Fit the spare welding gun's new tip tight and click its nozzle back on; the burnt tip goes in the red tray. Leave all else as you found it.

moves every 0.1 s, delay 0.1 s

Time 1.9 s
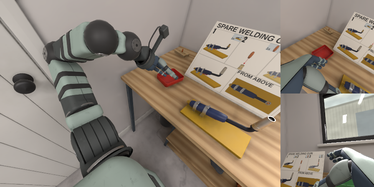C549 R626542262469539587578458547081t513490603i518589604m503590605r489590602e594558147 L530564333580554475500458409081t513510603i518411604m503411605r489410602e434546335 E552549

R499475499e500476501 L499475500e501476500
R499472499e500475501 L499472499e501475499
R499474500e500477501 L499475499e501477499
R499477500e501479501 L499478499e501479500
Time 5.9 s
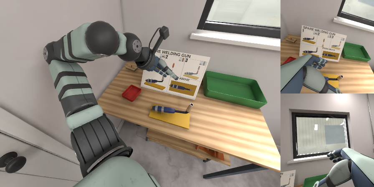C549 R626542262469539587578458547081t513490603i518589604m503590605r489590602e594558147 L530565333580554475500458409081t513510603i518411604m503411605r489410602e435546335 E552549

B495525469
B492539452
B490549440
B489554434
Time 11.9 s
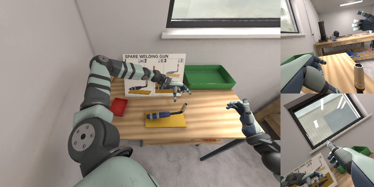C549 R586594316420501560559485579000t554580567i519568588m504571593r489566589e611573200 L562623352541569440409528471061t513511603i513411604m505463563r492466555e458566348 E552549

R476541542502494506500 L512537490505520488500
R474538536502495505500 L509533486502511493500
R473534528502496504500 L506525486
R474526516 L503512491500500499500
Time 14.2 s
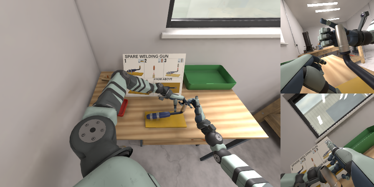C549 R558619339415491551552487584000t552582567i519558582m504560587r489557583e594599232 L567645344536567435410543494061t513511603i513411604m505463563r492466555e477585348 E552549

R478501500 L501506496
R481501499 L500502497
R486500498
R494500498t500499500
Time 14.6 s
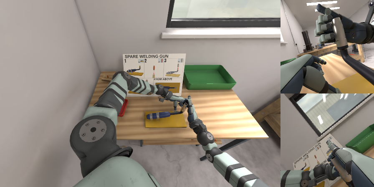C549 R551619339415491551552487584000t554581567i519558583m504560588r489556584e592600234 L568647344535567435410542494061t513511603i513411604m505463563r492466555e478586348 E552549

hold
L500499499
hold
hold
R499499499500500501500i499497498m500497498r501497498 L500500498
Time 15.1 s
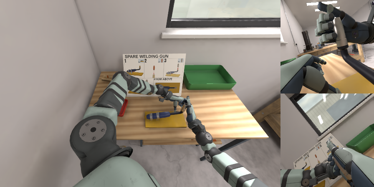C549 R550620339415491551552487584000t554580567i519558583m504560588r489556584e592600234 L568647344535567435410542494061t513511603i513411604m505463563r492466555e478586348 E552549

Ri499492492m500491492r501492492 L500501498
Rm500491491r500492492
Ri500493492m500492491r500493491 L500500499
Ri500494492m500494491r500494491
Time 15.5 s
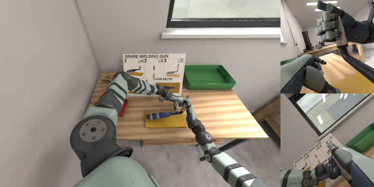C549 R550619339415490551552488584000t554580567i518551576m504552580r490549576e592601234 L568647344535567435410542494061t513511603i513411604m505463563r492466555e478586348 E552549

Ri500495491m501495490r500495491 L499500498
Ri500495491m500495490r500495491
Ri500499499m500495490r500496492
Ri500502503m500495490r500501502 L500500498500500499500t498501500
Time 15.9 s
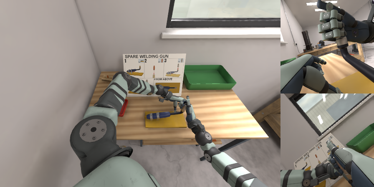C549 R550619340415490551552488584000t554580567i519544566m504545568r490542565e592601234 L568647344535567435409542494060t514510604i513411604m505463563r492466555e478586348 E552549

Rt499501500i500500499m500500499r500500499
Rt498501500i500499498m500500499r500500499
Rt497502500m500500498 Lt497502499
Rt496502499i500499496r500499497
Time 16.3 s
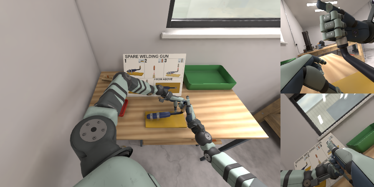C549 R549619340415490551552488584000t553581567i519544566m504542564r490542564e592601235 L568647344536567435410543494060t514510604i513411604m505463563r492466555e478587348 E552549

R501499499t496502499i500499495m500499495r500499496
Rr500499496 Lt497502499
R502500499t497501499i500499495m500500495r500499496
R501500499t497501499m500500495r500499496 Lt496503499
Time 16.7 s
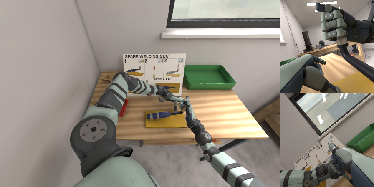C549 R549619340415490551552488584000t549583566i519543562m504541561r490540561e592601235 L568647344536567435410543494060t514510604i513411604m505463563r492466555e478587348 E552549

R501500499i500499496m500500495r500499496
R501500500t498501500i500500496m500500495r500499496
Ri500500496m500500495r500500496
Ri500500496m500500495r500500496 Lt496502499
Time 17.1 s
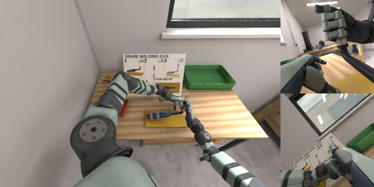C549 R549619341415490551552488584000t546584565i519542559m504539559r490538559e591601235 L568647344536567435410543494061t513511603i513411604m505463563r492466555e478587348 E552549

Ri500500496m500500495r500500496
Ri500500496m500500495r500500496
Ri500500496m500500495r500500496
Ri500500496m500500495r500500496
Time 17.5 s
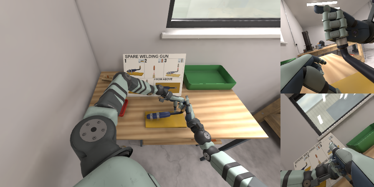C549 R549619341415490552552488584000t545584565i519540557m504537557r490537557e591601235 L568647344536567435410543494061t513511603i513411604m505463563r492466555e478587348 E552549

R501500498i500500496m500501495r500500496
R501499498i500500496m500501495r500500496 L500501498
R500497498i501500496m500501495r500500496 L500502498
R501495498i501500496m500501495r500500496
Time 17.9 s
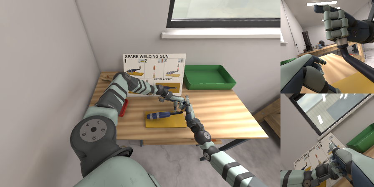C549 R549619341415490552552488584000t545584565i519539556m504536555r490536556e591601235 L568647344536567435410543494062t513511603i513411604m505463563r492466555e478587348 E552549

R501492498i500501496m500501495r500500496e503499498 Lt495501499
R500488498i500501496m500501495r500500496
R500486498i500501496m500501495r500501496
R500484498i500501496m500502494r500501496 Lt493501499
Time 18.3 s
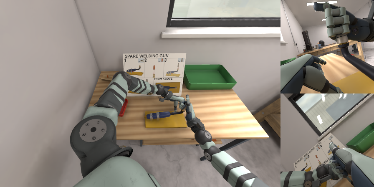C549 R549616340415489552553488584000t545584565i519538554m504535554r490534554e592600234 L568647344535567435410542494061t515511603i513411604m505463563r492466555e478586347 E552549

R499491498t501499500i500501496m500502494r500501495 Lt492500499
R499493499t503499501i500501496
R500491500t505498501m500502495r500501496
R500488499i500501497m500502496 Lt492500499
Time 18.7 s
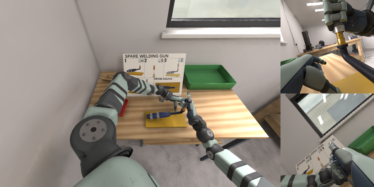C549 R549612341415490551552487584000t548583566i519536553m504533552r490533552e594597235 L568647344536567435410542494061t513511603i513411604m505463563r492466555e478586348 E552549

R500485498t504498501i500501497m500502496r500501497 Lt493501499
R500481498t504498501 Lt492500499
R500480499i500501496r499501496
R500480499m500502496
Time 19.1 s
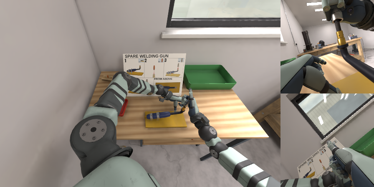C549 R549604341415490551552487584000t554580567i519535552m504533551r490532552e596591234 L568647344535567435410542494061t513511603i513411604m505463563r492466555e478586348 E552549

R500485499 Lt492500499
R500492499i500502496m500502496 Lt491499499
Rm500503495r500501496
hold
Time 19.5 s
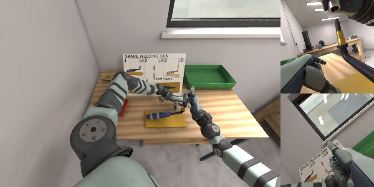C549 R549600341415490551552488584000t555580567i519534551m504532550r490532551e597588234 L568647344535567435409542494062t513511603i513411604m505463563r492466555e478586348 E552549

Lt490499499
Rm500503496r500502496 Lt491499499
Rm500503496 Lt492499499
R501500499 Lt493499499
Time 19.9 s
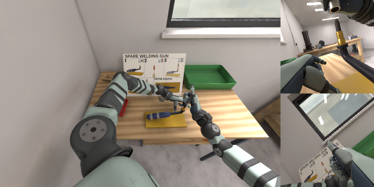C549 R549600341415490551552487584000t555580567i519534550m504532549r490531549e597588234 L568647344535567435409542494062t513511603i513411604m505463563r492466555e478586348 E552549

Rm500503496 Lt494499499
R500500499r500502496 Lt496499500
Lt499499500
Lt499499500
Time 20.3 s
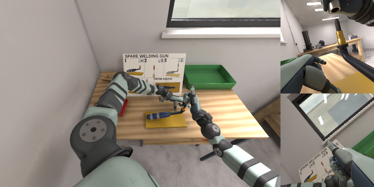C549 R549600341415490551552488584000t555580567i519534550m504531549r490530548e597588234 L568647344535567435409542494061t514511603i513411604m505463563r492466555e478586348 E552549

R500499499
Rr500502496 Lt495499500
Lt499500500
Lt495499500
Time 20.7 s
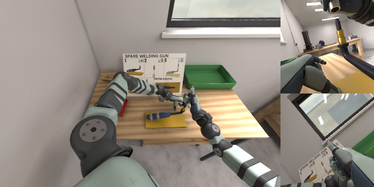C549 R549600341415490551552488584000t555580567i519534550m504531549r490530548e597588234 L568647344536567435410542494061t515511603i513411604m505463563r492466555e478587348 E552549

Lt498499500
Lt496499500
Lt495499500
hold
Lt494499499
hold
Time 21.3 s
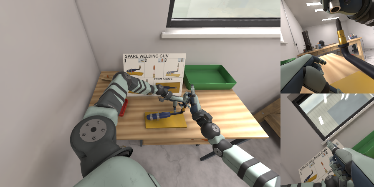C549 R549600341415490551552487584000t555580567i519534550m504531549r490530547e597588234 L568647344536567435410542494061t515511603i513411604m505463563r492466555e478587348 E552549

hold
Lt495499500
Lt495498500
Lt497497501
Lt496497500
Lt496496501
Lt496496501
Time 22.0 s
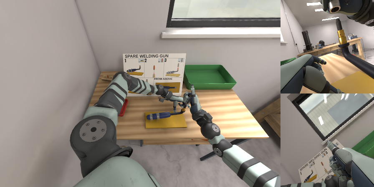C549 R549600341415490551552488584000t555580567i519534550m504531549r490530547e597588234 L568647344536567435410542494059t515509603i513411604m505463563r492466555e478587348 E552549

Lt495496500
Lt496497500
hold
hold
Lt497501499
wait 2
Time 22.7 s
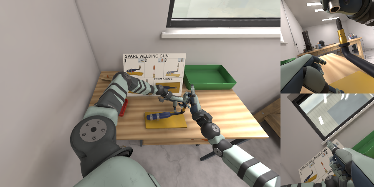C549 R549600341415490551552488584000t555580567i519534550m504531549r490530547e597588234 L568647344536567435410543494054t514504603i513411604m505463563r492466555e478587348 E552549

hold
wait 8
R511497491500500499500 L497488503t499491502i500508501
R525494483499500499500 L495476507499500500500t499490502i500511502
R538493476497503497500 L493466507493501501500t500492501i500512501
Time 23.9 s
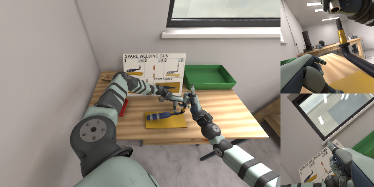C549 R550600340415491551552487584000t555580567i519534550m504531549r490530547e598587232 L567646344536567435410543494052t512503603i513414604m505463563r492466555e477586348 E552549

R544495472495505495500 L492465503486503503500i500506500
R550497469492508492500e521476458 L492467500479503506500i500504500
R552500469489511490500i500501498m500502498r500501499 L493471495474504508500t500497500i500505500
R552501469487512489500 L493472493472505509500t501483499i501518499m501500497r500500498
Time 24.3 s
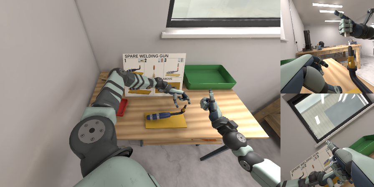C549 R572599328420503560559490580000t555580567i519534550m504531549r490530547e608576213 L564630346529552420407535488038t512495604i513425605m505463563r492466555e473583349 E552549

R552502469487512488500r500502498 L493472492472506510500t500499500i500502500m500501500r500501500
R552502469487513488500m500502497 L493472492473507512500t500504500i500495500r500500501
R553502469487513488500i501504497m500505496r499503495 L493474491474508513500m500500501r500500501
R550502471487512489500 L494484490478508512500
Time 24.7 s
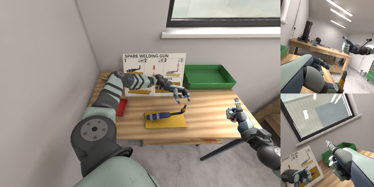C549 R592601317433525569570493571000t555580567i519533550m504530549r490529548e611565201 L561619344517523404402517487030t513490605i513431606m505464562r492467555e472587348 E552549

R547502473488511490500 L495496489483506510500t500502500
R539502478490509491500i500503497r500503495 L498509491491503505500
R530501483492507493500 L499516493497501502500
R516500490495504496500 L499512496
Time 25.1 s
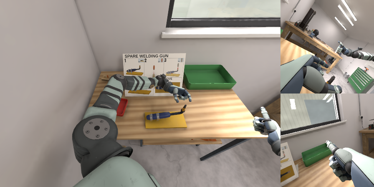C549 R613602307450546573580493560000t555580567i519534550m504531548r490529546e610557191 L559616340507500400400500493037t512494605i513427605m505463562r492466556e473591348 E552549

R505500496498502498500m500504497r500502496
hold
hold
hold
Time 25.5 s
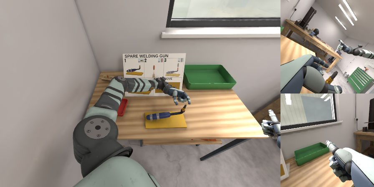C549 R617603304454551573582493557000t555580567i519534550m505531548r490529545e609555189 L558619340507500400400500493037t512495605i513427605m505463562r492466556e473593347 E552549

hold
R499498499
hold
hold
hold
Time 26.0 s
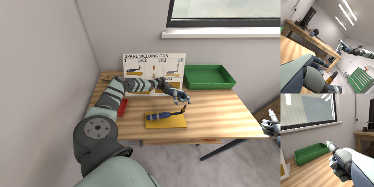C549 R617603304454551573582493557000t555580567i519534550m505531548r490529545e609555189 L558619340507500400400500493037t512495605i513427605m505463562r492466556e473593347 E552549

L501499496t500497500i500503500
L502499494t500495500i500504500
L501499493i500504500
L500498494t500496500i500505500
L499498495t500496500i500505500
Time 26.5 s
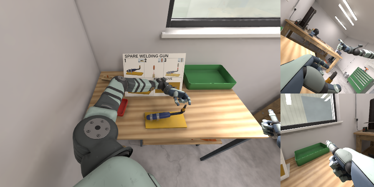C549 R617603304454551573582493557000t555580567i519534550m505531548r490529545e609555189 L559619338507500400400500493031t513490605i513431605m505463562r492466556e473592347 E552549

L499498495t500496500i500505500
L500498494t500496500i500505500
L500498494t500496500i500505500
L499498494t500496500i500505500
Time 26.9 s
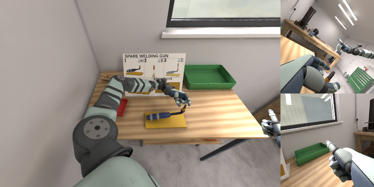C549 R617603304454551573582493557000t555580567i519534550m505531548r490529545e609555189 L559618336507500400400500493024t513487605i513436606m505463562r492466556e472591347 E552549

L499498495t500496500i500505500
L500499495t500495500i500505500
L500500494t500495500i500506500
R499499499 L500499494t500495500i500506500
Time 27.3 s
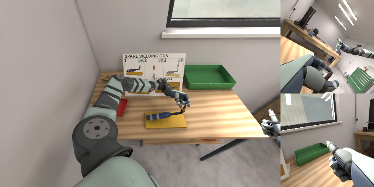C549 R617603304454551573582493557000t555580567i519534550m505531548r490529545e609555189 L559618334507500400400500493015t513481605i513443606m505463562r492466556e471591348 E552549

L500499495t500495500i500506500
L499499495t500495500i500506500
L499499496t500495500i501506500
L499499497t500495500i501506500
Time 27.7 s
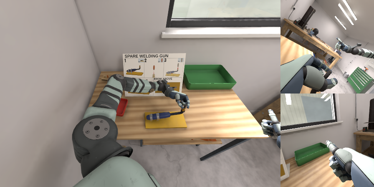C549 R617603304454551573582493557000t555580567i519534550m505531548r490529545e609555189 L559618333507500400400500493007t513476605i513449606m505463562r492466556e471590348 E552549

L500499497t500495500i501506500
Lt500495500i500502499
Lt500494500i500502499
Lt500494500
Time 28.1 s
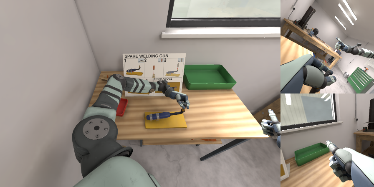C549 R617603304454551573582493557000t555580567i519534550m505531548r490529545e609555189 L560618332507500400400500493000t513470605i514452607m505463562r492466556e471590348 E552549

Li500502499
Lt500496498i501510497
L497500498t501491496i503516494m500500497r500500498
Lt502484492i505523490
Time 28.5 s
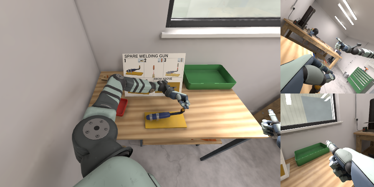C549 R617603304454551573582493557000t555580567i519534550m505531548r490529545e609555189 L560618332507500400400500493000t513465604i514455606m505463562r492466555e471590348 E552549

L498500495t504471483i507534479r500500497
L499500492t507461469i509543462m500500497
L500501491i511543462r500500498
L500501493m500500497r500500498
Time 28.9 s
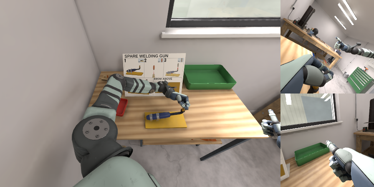C549 R617603304454551573582493557000t555580567i519534550m505531548r490529545e609555189 L560618330507500400400500493000t509460601i515460604m505463558r492466552e471590348 E552549

Lt512467474i509537467m500500498r500500498
L499501495m500500498r500500498
Li509535468m500500498r500500498
Lt513468475m500500498r500499498
hold
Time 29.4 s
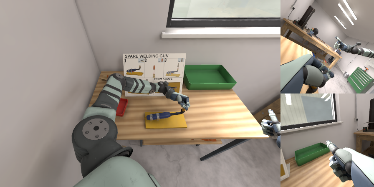C549 R617603304454551573582493557000t555580567i519534550m505531548r490529545e609555189 L560618329507500400400500493000t508457600i515463603m505462554r492466548e471589348 E552549

hold
L500501497500497500500t513468475i509535469r500499499
L499501498500492500500
L500501498500484499500
L501502498500478499500e471503497
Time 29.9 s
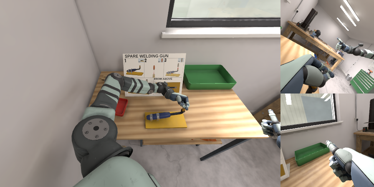C549 R617603304454551573582493557000t555580567i519534550m505531548r490529545e609555189 L561618329515501401401500485000t508457599i515463603m505462553r492465548e468588348 E552549

Re501504500 L501502499499474500500t514468474i509534469m500500499r500499499
L500502500499474500500
R500500499 L500502500500474500500i508532472
L500502500500474500500
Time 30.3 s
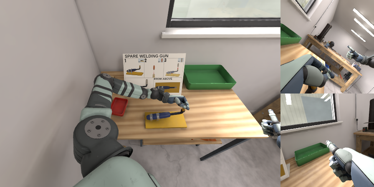C549 R617603304454551573582493557000t555580567i519534550m505531548r490529545e609556189 L563618330548500412412500452000t509457599i516466601m505461552r492464547e456588347 E552549

L500502500500473499500
L500502500500473499500t515468473i508531473
L500502501500474500500
L499502501500474500500
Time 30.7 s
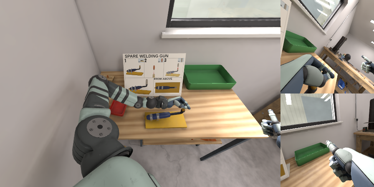C549 R617603304454551573582493557000t555580567i519534550m505531548r490529545e609556189 L564618331577500436436501423000t509457599i516466602m505461551r492464547e450589345 E552549

L499502500500474499500
L499502500500474499500
L499501500500474500500
L499501500500474500500t515467472i507529474e530540489
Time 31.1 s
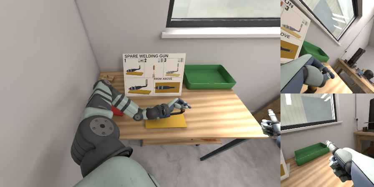C549 R617603304454551573582493557000t555580567i519534550m505531548r490529545e609556189 L565618333595500469469501405000t509457599i516466601m505461551r492464547e454596344 E552549

L499501499500474499500e533552479
L498502498499475499500i507529476e533555471
L498503498499484500500
hold
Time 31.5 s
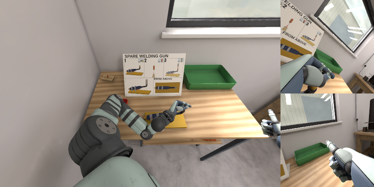C549 R617603304454551573582493557000t555580567i519534550m505531548r490529545e609556189 L565618335600500504504500400000t510457599i516467601m505461551r492464547e466615337 E552549

L498503497500498500500t516467471i508529474
hold
hold
Lt513473480i505522483e497505497
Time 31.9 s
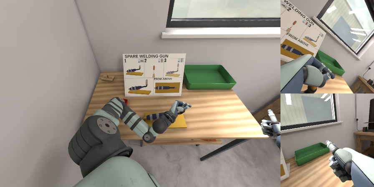C549 R617603304454551573582493557000t555580567i519534550m505531548r490529545e609556189 L566618335600500506506500400000t510457599i516467601m505461551r492464547e469618335 E552549

L498503498t505490495i501508496m500500501
Lt500501500i500500501e495506496
L496503498i500499500
L495503497i500502498e493505496
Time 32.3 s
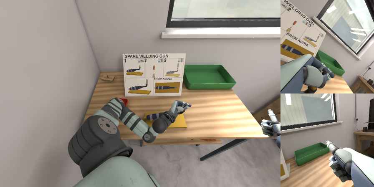C549 R617603304454551573582493557000t555580567i519534550m505531548r490529545e609556189 L565618335600500506506500400000t508460600i515461604m505461551r492464547e467619334 E552549

L494502497t502500499i500504497e493505495
L493502496t503503501i500499498r500500501e493506495
L493503495t504510502i499488499m500501503r500501503e494505496
L492502496500500500500t506520504i499480498m500502506r500502505e493504496
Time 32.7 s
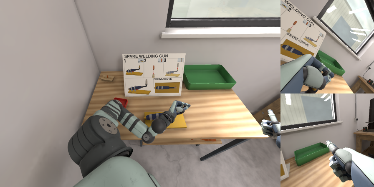C549 R617603304454551573582493557000t555580567i519534550m505531548r490529545e609556189 L564618335600500506506500400000t507461600i515462603m505461552r492464547e464620332 E552549

L493499499t505523504i497471500m500501505r500502506e493503497
L494495500t502514502i498483502m500501506r500501505e493502498
L493492500t500505501i499495503m500500505e492501498
L490486499i500503502r500500502e490500498
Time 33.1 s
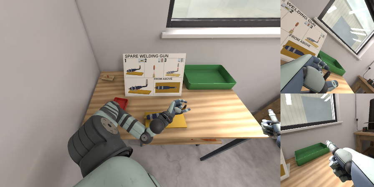C549 R617603304454551573582493557000t555580567i519534550m505531548r490529545e609556189 L562617334600500506506500400020t512482604i513436604m505463559r492466554e462622331 E552549

L488481498t501499501m500500502e489501497
L489477498e492502496
L492477498e495503496
L496485499e498502498
